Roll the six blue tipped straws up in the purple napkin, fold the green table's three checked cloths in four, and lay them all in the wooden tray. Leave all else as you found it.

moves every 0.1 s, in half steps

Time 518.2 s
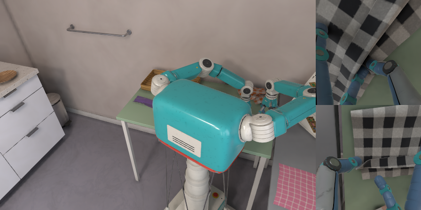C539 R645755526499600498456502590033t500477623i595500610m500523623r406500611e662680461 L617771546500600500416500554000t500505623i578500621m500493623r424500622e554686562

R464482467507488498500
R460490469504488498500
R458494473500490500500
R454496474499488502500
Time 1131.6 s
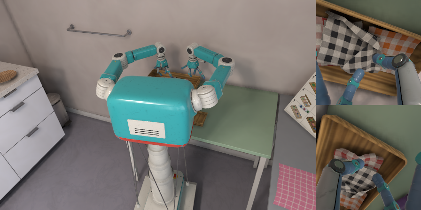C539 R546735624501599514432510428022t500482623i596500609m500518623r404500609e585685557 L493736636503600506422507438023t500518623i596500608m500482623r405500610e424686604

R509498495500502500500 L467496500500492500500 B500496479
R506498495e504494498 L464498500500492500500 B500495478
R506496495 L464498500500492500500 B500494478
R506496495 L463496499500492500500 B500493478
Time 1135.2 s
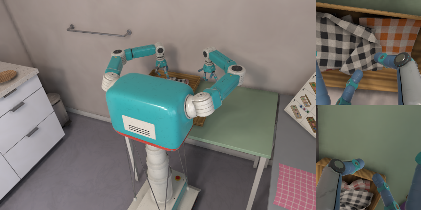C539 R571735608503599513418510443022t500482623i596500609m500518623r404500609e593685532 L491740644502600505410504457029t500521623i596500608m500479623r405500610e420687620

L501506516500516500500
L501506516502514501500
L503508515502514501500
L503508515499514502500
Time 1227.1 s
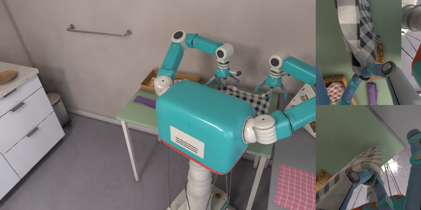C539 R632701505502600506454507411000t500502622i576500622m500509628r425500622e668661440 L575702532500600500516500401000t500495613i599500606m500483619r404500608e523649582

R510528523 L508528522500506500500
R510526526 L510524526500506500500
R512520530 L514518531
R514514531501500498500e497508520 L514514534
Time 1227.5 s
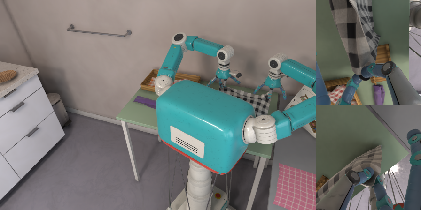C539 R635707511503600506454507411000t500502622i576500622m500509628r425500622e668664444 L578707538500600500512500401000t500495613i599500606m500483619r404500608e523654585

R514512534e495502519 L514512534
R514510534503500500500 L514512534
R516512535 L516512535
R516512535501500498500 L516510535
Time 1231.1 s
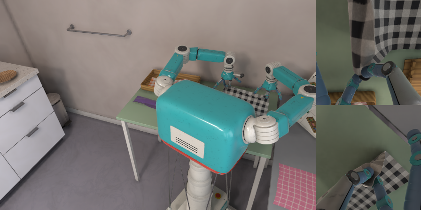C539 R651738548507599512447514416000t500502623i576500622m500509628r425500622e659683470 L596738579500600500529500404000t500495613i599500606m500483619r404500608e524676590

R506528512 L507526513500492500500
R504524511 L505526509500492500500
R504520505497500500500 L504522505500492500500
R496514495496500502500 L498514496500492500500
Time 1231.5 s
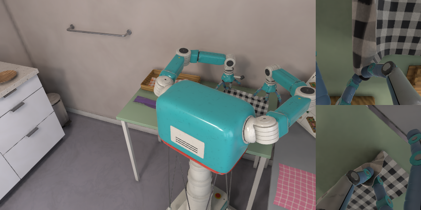C539 R652743550507599510447512416000t500502623i576500622m500509628r425500622e657686472 L597743581500600500535500406000t500495613i599500606m500483619r404500608e526680590

R491506485495500504500 L491506485500492500500
R489500479491500505500 L486500479500492500500
R486498476489500507500 L486498476500492500500
R484498475489500507500 L484498475500492500500
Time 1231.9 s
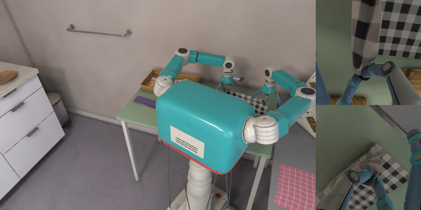C539 R649744546502600504447504415000t500502623i576500622m500509628r425500622e658687472 L595744577500600500540500408000t500495613i599500606m500483619r404500608e524680590

R484498475491500505500 L485500473500494500500
R484502475491500505500 L485504473500494500500
R484508475489500507500 L482508474500492500500
R484512472488500506500 L482510474500492500500
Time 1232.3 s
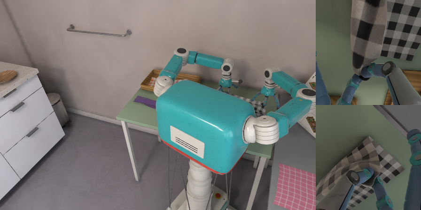C539 R646745541498600498447497415000t500502623i576500622m500509628r425500622e659688470 L592746572500600500544500410000t500495613i599500606m500483619r404500608e523681591

R484512472489500504500 L484512472500494500500
R484512472491500505500 L484512472500494500500
R482514474489500507500 L484512472500492500500
R484516475489502507500 L485516473500492500500
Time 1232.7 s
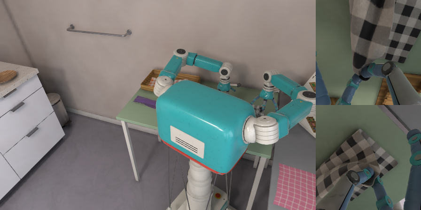C539 R643749535494599490447488416000t500502623i576500622m500508628r425500622e659690469 L588749566500600500549500413000t500495613i599500606m500483619r404500608e521682592

R486520476491500505500 L486520476500492500500
R487522477491500505500 L486522479500492500500e500506500
R488522480491500505500 L488522480499494502500
R489520481491500505500 L489520481500494500500
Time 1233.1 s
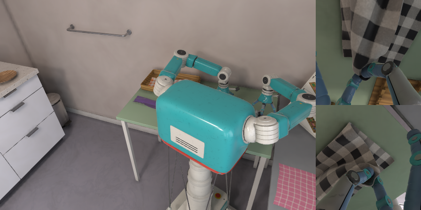C539 R640754530489598483448480417000t500502623i576500622m500508628r425500622e659693468 L586754561500600500554500416000t500495613i599500606m500483619r404500608e522684592

R489518484494500505500 L489518481500494500500
R491514488495500504500 L491512485500494500500
R493510489496500502500 L495510491
L496504495
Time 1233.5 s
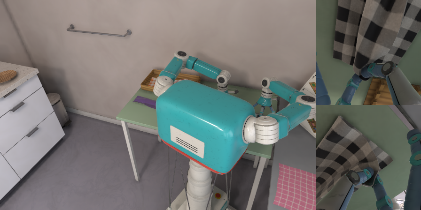C539 R638758527486597478448474418000t500502622i576500622m500508628r425500622e659696468 L584758559500600500557500418000t500495613i599500606m500483619r404500608e522686592

hold
hold
hold
R500494503 L502494504
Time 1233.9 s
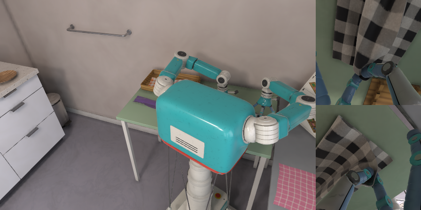C539 R638758527486597478448474418000t500502622i576500622m500508628r425500622e659696468 L584758558500600500557500418000t500495613i599500606m500483619r404500608e522686592

R504490508504498498500 L503490510500502500500
R506486515505498496500 L505486514500504500500
R507484521508500496500 L507484518500504500500
R507484523509498495500 L507484523500504500500
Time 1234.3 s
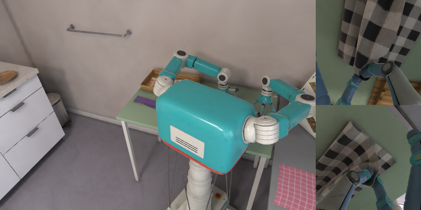C539 R639756531489598482448479417000t500502622i576500622m500508628r425500622e659695469 L585756562500600500555500417000t500495613i599500606m500483619r404500608e521685592

R509482525511498493500 L509482525500506500500
R510480526509498495500 L509480525501508498500
R510480526509498495500 L509480525501506498500
R509484527511498493500e494484511 L510484526500506500500
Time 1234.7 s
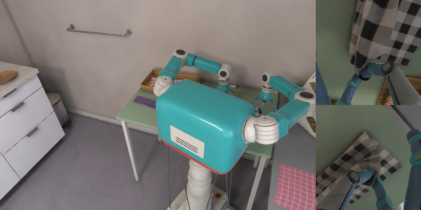C539 R642752537494599490449488415000t500502622i576500622m500508628r425500622e658693471 L588752568500600500551500414000t500495613i599500606m500483619r404500608e521683592

R511488529512498494500 L512488527500506500500
R514490528512500494500 L514492528500506500500
R515492527511500493500 L515492529500506500500
R515492527511500493500 L514494528500506500500
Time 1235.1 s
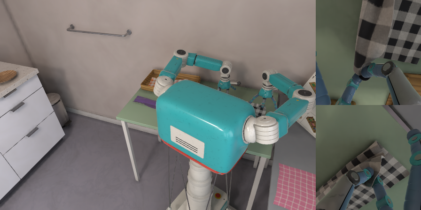C539 R645751543498600497449496414000t500502622i576500622m500508628r425500622e656691473 L591751574500600500547500412000t500495613i599500606m500483619r404500608e521683592

R515494527511500493500 L514494528501506498500
R513494525509500495500 L513494525501506498500
R510494523509500495500 L511494521
R502494507504500498500 L504494505500502500500e504492498
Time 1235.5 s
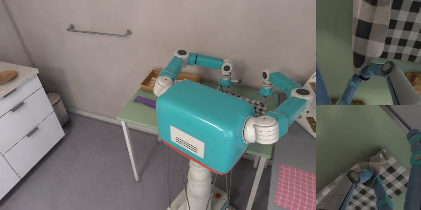C539 R649750550503600504449505414000t500502622i576500622m500508628r425500622e655690475 L594750580500600500544500410000t500495613i599500606m500483619r404500608e523684591

R493496487499500502500 L493494487
R488496473495500504500 L485496473502498501500
R484496468492500504500 L483498469502496501500
R483498469491500505500 L483498469500496500500
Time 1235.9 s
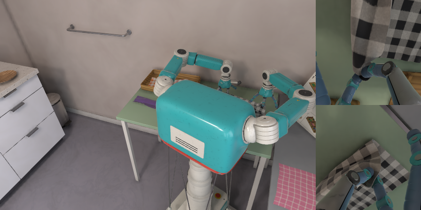C539 R646750544500600500449500414000t500502622i576500622m500508628r425500622e657690473 L591750574500600500545500411000t500495613i599500606m500483619r404500608e522682591

R483500469491500505500 L483500469500496500500
R483504469489500507500 L483504469500494500500
R484508472489500507500 L485508471500492500500
R485508473488500506500 L485508473500490500500
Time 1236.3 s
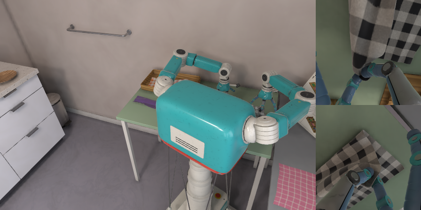C539 R643751539496600493449492414000t500502622i576500622m500508628r425500622e658692471 L588751569500600500548500413000t500495613i599500606m500483619r404500608e521683592

R487508475488500506500 L485508473500490500500
R487510475491500505500 L485510473500492500500
R487510475491500505500e502504497 L487512475500492500500
R489512479489500507500e499504502 L490512477
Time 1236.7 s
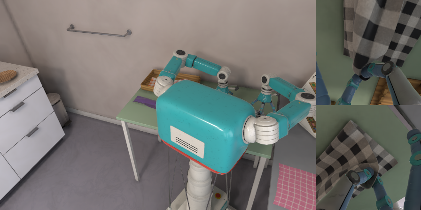C539 R640754533491599485450483415000t500502622i576500622m500509628r425500622e658693470 L585754564500600500554500416000t500495613i599500606m500483619r404500608e520684592

R489514481489500507500 L490514480500496500500
R491518483489500507500 L489516481
R491516483489500504500 L489516481500498500500
R491516483489500504500 L489516481500496500500
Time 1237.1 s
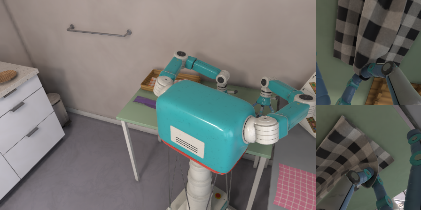C539 R638758529487596477451474417000t500502622i576500622m500509628r425500622e658696470 L583758560500600500556500417000t500495613i599500606m500483619r404500608e521686592

R491516483489500507500 L491516483
R493516487489500507500 L494516485
R493516489491500505500 L493516487
R493514489491500505500 L493514489
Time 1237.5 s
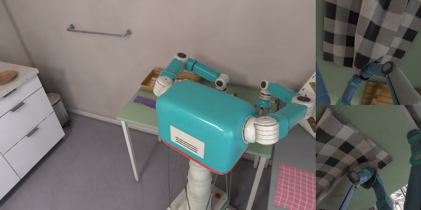C539 R636762526482594470452465419000t500502622i576500622m500509628r425500622e656699471 L582762556500600500557500418000t500495613i599500606m500483619r404500608e521689592

R496512489492500504500 L495512491
R496510492493500502500 L496508492
R496506495496500502500 L496504495
L497502498
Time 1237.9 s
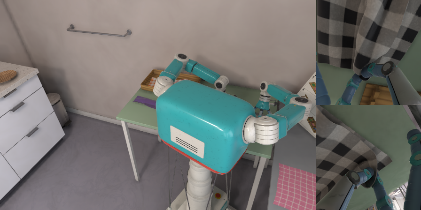C539 R635765525479591465453460421000t500502622i576500622m500509628r425500622e655701472 L581765555500600500557500418000t500495613i599500606m500483619r404500608e521690591

R500498497499500502500
R498496499
hold
hold
